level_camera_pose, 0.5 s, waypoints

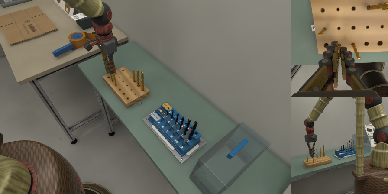R -170 606 671, 0 100 0, 60 0 -80, 3. Camera 1576, -1 77 64, 100 1 0
R457652418500600500560500420003

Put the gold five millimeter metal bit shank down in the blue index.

R463626414500600500560500420000
